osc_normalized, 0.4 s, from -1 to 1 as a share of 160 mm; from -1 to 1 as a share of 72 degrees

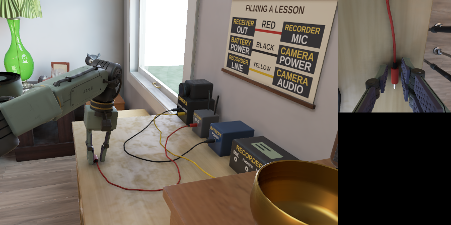R 457 -120 822, -12 3 -99, -98 13 13, 23. Base. Camera 245 -853 1241, 49 80 -35, 86 -51 5

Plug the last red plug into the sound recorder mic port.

[0.001, 0.001, -0.002, -0.006, -0.002, -0.001, 1.00, 0.000, 0.000, 0.000]
